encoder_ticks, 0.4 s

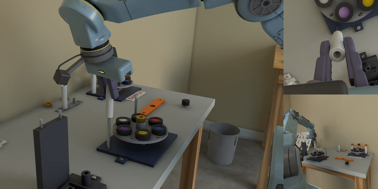R joints -55 52 -40 64 -17 102 92, 561 319 155, -6 -33 -94, -98 21 -1, 17. Torso joints 506. Base. Camera 224 867 367, 39 -86 -32, -90 -43 5
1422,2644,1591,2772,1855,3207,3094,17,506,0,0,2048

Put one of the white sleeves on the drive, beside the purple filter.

1419,2660,1596,2799,1887,3153,3119,9,506,0,0,2048
